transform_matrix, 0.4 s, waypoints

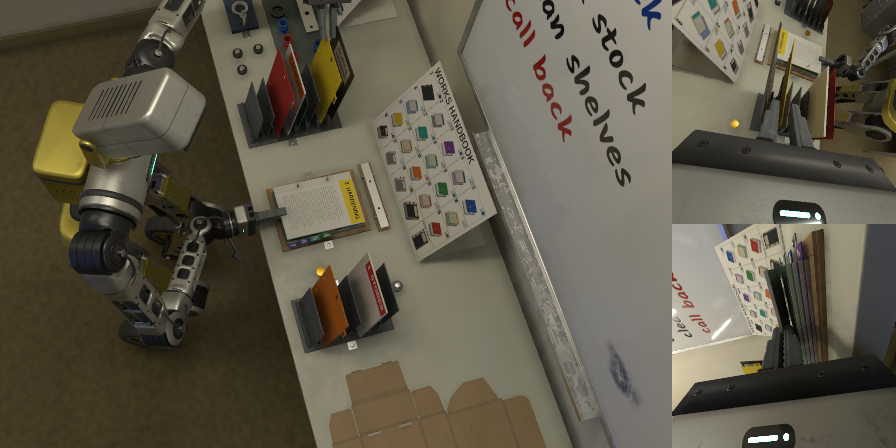R 371 60 48, 91 42 -5, -5 -2 -100, 3. L 418 466 275, 17 -72 -68, -89 -40 21, 15. Base. Camera 501 -643 1916, 1 35 -94, 99 15 6
right matrix: 0.417 -0.046 0.908 0.371 -0.909 -0.021 0.416 0.060 0.001 -0.999 -0.050 0.048; gripper: 0.003
left matrix: 0.420 -0.892 0.167 0.418 -0.571 -0.402 -0.716 0.466 0.706 0.205 -0.678 0.275; gripper: 0.015
base: 0.000 0.000 0.000

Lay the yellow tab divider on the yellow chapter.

right matrix: 0.417 -0.042 0.908 0.371 -0.909 -0.020 0.416 0.060 0.000 -0.999 -0.047 0.049; gripper: 0.000
left matrix: 0.419 -0.892 0.168 0.413 -0.570 -0.403 -0.716 0.463 0.707 0.205 -0.677 0.249
